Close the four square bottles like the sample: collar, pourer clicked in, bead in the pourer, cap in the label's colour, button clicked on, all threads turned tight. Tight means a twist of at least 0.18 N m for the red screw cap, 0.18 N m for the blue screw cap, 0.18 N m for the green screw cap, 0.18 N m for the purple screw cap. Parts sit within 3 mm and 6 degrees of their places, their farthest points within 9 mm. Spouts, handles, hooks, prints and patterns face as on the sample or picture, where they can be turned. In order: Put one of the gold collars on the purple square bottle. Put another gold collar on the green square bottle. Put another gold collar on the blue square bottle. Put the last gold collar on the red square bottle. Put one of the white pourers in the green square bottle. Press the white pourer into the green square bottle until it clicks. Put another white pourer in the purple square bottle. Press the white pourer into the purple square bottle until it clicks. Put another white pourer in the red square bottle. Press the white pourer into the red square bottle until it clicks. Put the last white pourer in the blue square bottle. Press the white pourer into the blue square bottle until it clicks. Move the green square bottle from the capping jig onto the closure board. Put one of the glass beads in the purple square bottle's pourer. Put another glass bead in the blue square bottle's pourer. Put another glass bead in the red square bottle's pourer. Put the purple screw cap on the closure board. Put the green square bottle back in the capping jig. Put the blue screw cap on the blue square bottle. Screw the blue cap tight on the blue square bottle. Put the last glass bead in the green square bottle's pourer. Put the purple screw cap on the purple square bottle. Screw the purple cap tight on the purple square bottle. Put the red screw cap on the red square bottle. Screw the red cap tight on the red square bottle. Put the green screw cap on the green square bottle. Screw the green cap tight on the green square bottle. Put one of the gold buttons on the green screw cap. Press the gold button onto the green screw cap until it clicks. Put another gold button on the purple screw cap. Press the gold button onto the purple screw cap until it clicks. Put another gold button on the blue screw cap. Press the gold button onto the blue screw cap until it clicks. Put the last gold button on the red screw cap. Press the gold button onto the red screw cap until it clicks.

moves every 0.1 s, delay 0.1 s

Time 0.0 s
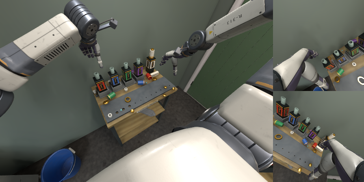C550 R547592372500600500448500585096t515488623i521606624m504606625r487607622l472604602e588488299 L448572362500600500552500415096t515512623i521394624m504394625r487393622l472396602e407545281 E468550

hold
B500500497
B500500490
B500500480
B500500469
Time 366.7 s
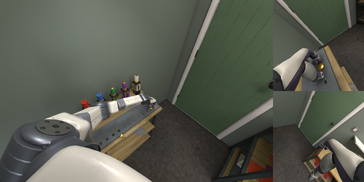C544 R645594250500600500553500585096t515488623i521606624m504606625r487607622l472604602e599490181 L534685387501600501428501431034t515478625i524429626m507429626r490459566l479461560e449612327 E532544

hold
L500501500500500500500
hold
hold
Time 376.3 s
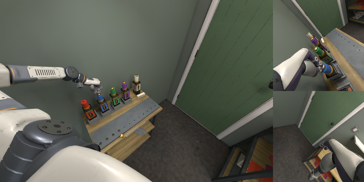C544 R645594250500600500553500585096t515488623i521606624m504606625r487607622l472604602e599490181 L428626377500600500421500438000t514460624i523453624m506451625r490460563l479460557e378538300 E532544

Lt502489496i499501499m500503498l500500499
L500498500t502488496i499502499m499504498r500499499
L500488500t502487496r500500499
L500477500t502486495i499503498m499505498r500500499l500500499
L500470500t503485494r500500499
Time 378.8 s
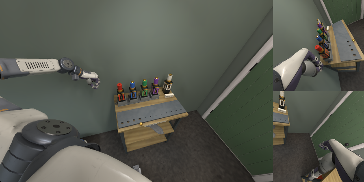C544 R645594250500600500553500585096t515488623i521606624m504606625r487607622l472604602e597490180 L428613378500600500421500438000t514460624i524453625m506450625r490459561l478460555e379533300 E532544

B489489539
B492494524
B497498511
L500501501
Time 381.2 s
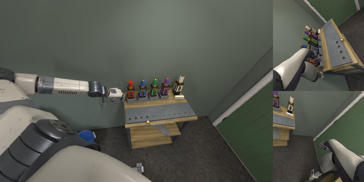C544 R645594250500600500553500585096t515488623i521606624m504606625r487607622l472604602e599490181 L468638365496597525408506461034t515478624i524429625m506428625r490460566l478461560e383550311 E532544

L547530485512511503500
L549531484512511503500
L548531483511511503500
L548532483511510503500
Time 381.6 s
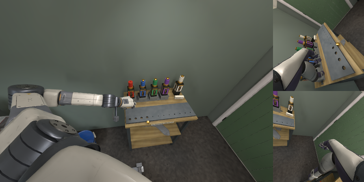C544 R645594250500600500553500585096t515488623i521606624m504606625r487607622l472604602e599490181 L487650359497592540403507476034t515478625i524429625m506428625r490460566l478461560e389573317 E532544

L546532484510510503500
L547533484510510503500
L547534484509509502500
L545533485508508502500
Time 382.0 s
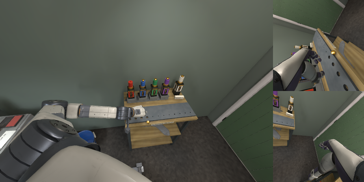C544 R645594250500600500553500585096t515488623i521606624m504606625r487607622l472604602e599490181 L507664353500585553401505491034t515478625i524429625m506428625r490460566l478461560e402597317 E532544

L540531486507507502500
L531526490506506501500
L519520493
L508511497501502500500
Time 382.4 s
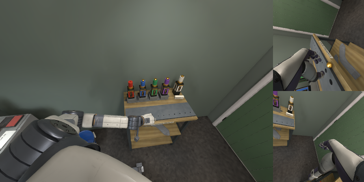C544 R645594250500600500553500585096t515488623i521606624m504606625r487607622l472604602e598490181 L522675348503580560400503500034t515478625i524429625m506428625r490460566l478461560e417613314 E532544

hold
hold
hold
hold
L499509504500502497500
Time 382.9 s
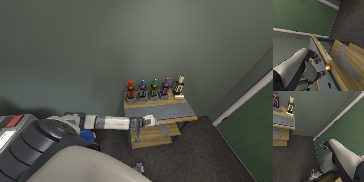C544 R645594250500600500553500585096t515488623i521606624m504606625r487607622l472604602e599490181 L523677347504579561400503502034t515478625i524429625m506428625r490460566l478461560e419615313 E532544

L498518507499503494500
L498523507499503495500
L500520507
L500515505
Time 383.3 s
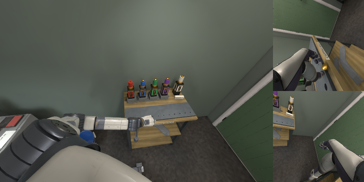C544 R645594250500600500553500585096t515488623i521606624m504606625r487607622l472604602e599490181 L523683350510580560401509505034t515478625i524429625m506428625r490460566l478461560e418616311 E532544

L500509503
hold
hold
Lt504500500
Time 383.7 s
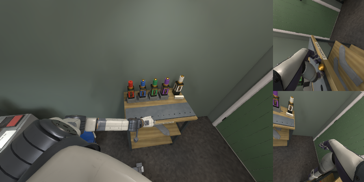C544 R645594250500600500553500585096t515488623i521606624m504606625r487607622l472604602e599490182 L524686351510579560401509505034t512478624i524429625m506428625r490460566l478461560e420618311 E532544

hold
hold
Lt503496501i500505500m500505500
hold
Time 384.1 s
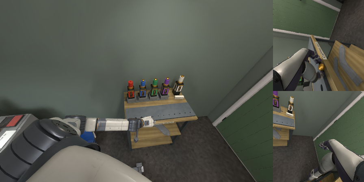C544 R645594250500600500553500585096t515488623i521606624m504606625r487607622l472604602e599490181 L523686351510579560401509505034t513478624i524429625m506429625r490460566l478461560e420618311 E532544

Li500505500m500506500
Lt503494500i500505500m500506500
Lt503494500i500505500m500506500
Lt503493500i500506500m500506500
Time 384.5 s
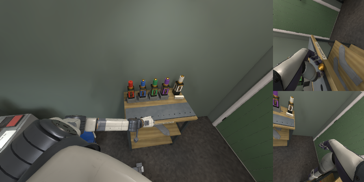C544 R646594250500600500553500585096t515488623i521606624m504606625r487607622l472604602e599490181 L523686351510579560400509505025t512477625i524436626m506437626r490460566l478461560e420618311 E532544

Lt503492500i500506500m500506500
L501505505t503491500i500506500m500501500
Lt503490499i500506499
Lt503488499i500501500
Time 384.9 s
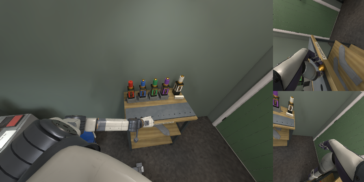C544 R646594250500600500553500585096t515488623i521606624m504606625r487607622l472604602e599490182 L523686351510579560400509505019t512476626i524443626m506441626r490460566l478461560e420618311 E532544

Lt503490498i499502499m500502499
Lt504488498i499503499m500504499r500499498l501499498
Li499504499r500500497
Lr500500497l501500497
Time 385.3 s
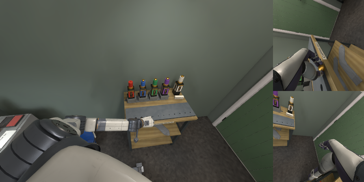C544 R646594250500600500553500585096t515488623i521606624m504606625r487607622l472604602e599490182 L523686351510579560400509504017t512475625i524443626m507442625r490460565l479461559e420618311 E532544

Lt503489498r500500497l500500498
Ll500500498
hold
hold
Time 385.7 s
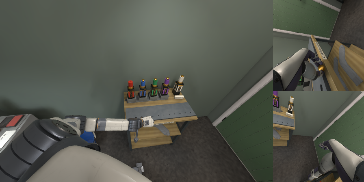C544 R645594250500600500553500585096t515488623i521606624m504606625r487607622l472604602e599490181 L524687351510579560401509505016t512474625i524444626m507442626r490460561l479461556e420618311 E532544

hold
hold
hold
L499493499
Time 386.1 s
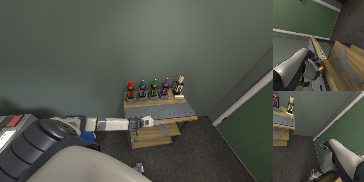C544 R645594250500600500553500585096t515488623i521606624m504606625r487607622l472604602e599490181 L524687351511579560401510505016t511474625i524443626m507442626r490460561l479461556e420618311 E532544

L498482499e493488510
L495466507498497500500
L489456516495495499500
L483452527492492498500
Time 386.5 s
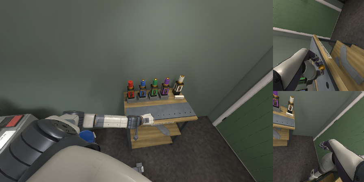C544 R645594250500600500553500585096t515488623i521606624m504606625r487607622l472604602e599490181 L522677352509581559400510502015t513472625i524443626m507441626r490460561l479461556e417614314 E532544

L479456534490490498500t501492498m499504497r500499499l500499499
L478458538489489498500
L478460539488488497500
L477461541488487497500
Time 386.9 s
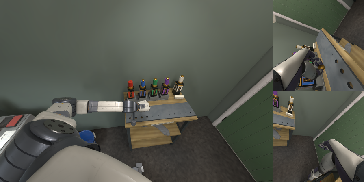C544 R645594250500600500553500585096t515488623i521606624m504606625r487607622l472604602e599490181 L513659366504588547402512487011t514469624i523445625m506441625r490459560l478460555e411599323 E532544

L476461543487487497500t501497499m500501500
L476462542487487497500
L481469535489489498500t501499501i501503500m501502501r500501506l501501505
L491485517494494499500m501502501
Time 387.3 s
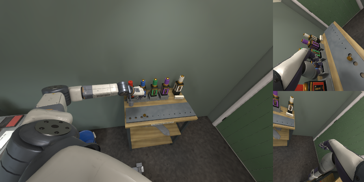C544 R645594250500600500553500585096t515488623i521606624m504606625r487607622l472604602e599490181 L503643383501595532407512467003t515464623i523447625m506444624r490459561l478460555e406585328 E532544

Lt500498501m500503501
L500501499t500496500m500504500l500500501
L500500500t500496500m500503500
Lt500496500
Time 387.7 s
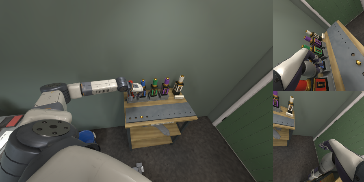C544 R645594250500600500553500585096t515488623i521606624m504606625r487607622l472604602e599490181 L502641385500596528408511463000t515461624i524449625m506448625r490460566l479461560e406582329 E532544

L500500500t499500501i500496502m500502499
Lt499513503i502480504m499509490
Lt499531503i496462503m498513473
Lt500540500i493456498m498508460
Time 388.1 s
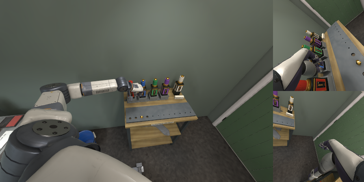C544 R645594250500600500553500585096t515488623i521606624m504606625r487607622l472604602e599490181 L502641385500596528408511463007t514468627i525436629m506456618r490460566l479461560e406582329 E532544

Lt502532497i491467494m501499465
Lt501523495
Lt500513497i497492497m501496491
hold
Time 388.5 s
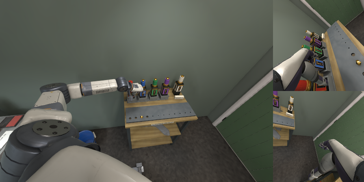C544 R645594250500600500553500585096t515488623i521606624m504606625r487607622l472604602e599490181 L502641385500596529408511463064t515508624i516400626m506458577r490460566l479461560e406582329 E532544

hold
L502506497496501499500t500498500i499501500
L503512493492501499500t500486501i499511500
L504518490488502498500t500484501
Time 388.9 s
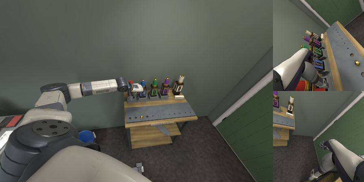C544 R645594250500600500553500585096t515488623i521606624m504606625r487607622l472604602e599490181 L503643384501597525407511464066t515510623i515401626m506456574r490460566l479461560e406582330 E532544

L505521489485503497500t500486500i500508499
L505522489483504497500t500487500i500509499
L505521490483504496500t500486500i500512500
L504522490481504496500t500487500i500512500
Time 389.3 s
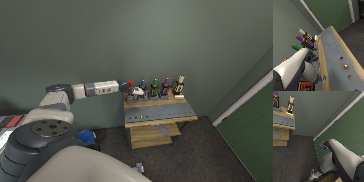C544 R645594250500600500553500585096t515488623i521606624m504606625r487607622l472604602e599490181 L505651379506600504406506466039t515490624i515416625m506456574r490460566l479461560e409585331 E532544

L505522490480504496500t500501500i500501500
L505523489479504496500t500498500i500504500m500500498r500500498l500500498
L505524489479504496500i500505500m501500500r499500500l500501500
L505524490481504496500i500505500m500500501l500500501
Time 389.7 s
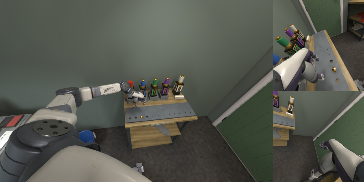C544 R645594250500600500553500585096t515488623i521606624m504606625r487607622l472604602e599490181 L507661373511596475405503470029t515484624i515423625m506456573r490460565l479461559e416591332 E532544

L505523491483504497500t500496500i500504500r500500501l500500501
L504522492485503497500t500498500
L504521493487503498500t500496499i500505499m500500498r500500498l500500498
L503518495490502498500t500499500i500502500m500499500r500500499l501500500
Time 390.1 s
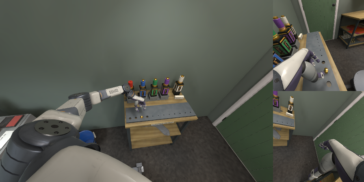C544 R645594250500600500553500585096t515488623i521606624m504606625r487607622l472604602e599490181 L509670369513587452403501475022t515480624i515428625m506457574r490460566l478461560e426599332 E532544

L502514497493501499500t500497500i500504500m500500498r500500498l501500499
L500508499t500499500i500501500m500500501r500500501l500500501
L500502500499500500500t500500501i500498500
Lt500501500
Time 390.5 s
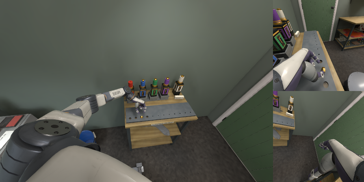C544 R645594250500600500553500585096t515488623i521606624m504606625r487607622l472604602e599490181 L509675367514582445403500476018t515477624i515431625m506457573r490460565l479461559e434604331 E532544

hold
L500500500
L501504498503505501500
L503511494509513502500
L504518491511515502500
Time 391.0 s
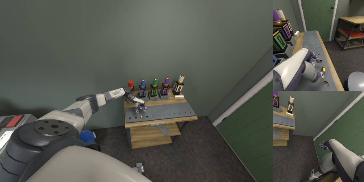C544 R645594250500600500553500585096t515488623i521606624m504606625r487607622l472604602e599490181 L509675367512583445402500478021t515478624i515428625m506456574r490460566l478461560e435604332 E532544

L503523491507509501500
L501521493503503500500
L500515495501501500500e506503499
L500508498e504500501
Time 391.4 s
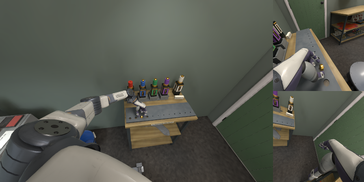C544 R645594250500600500553500585096t515488623i521606624m504606625r487607622l472604602e599490181 L510683364504588453400500492021t515478624i515428625m506456574r490460566l478461560e439606331 E532544

hold
hold
hold
L500501500t500495500i500505500
hold
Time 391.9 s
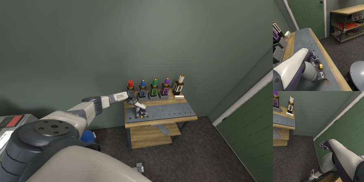C544 R645594250500600500553500585096t515488623i521606624m504606625r487607622l472604602e599490181 L510685364503589454400500493021t515479624i515428625m506456574r490460566l478461560e440606331 E532544

Li500505500
Lt500495500i500505500
Lt499495500i500505500
Lt499495500i500506500
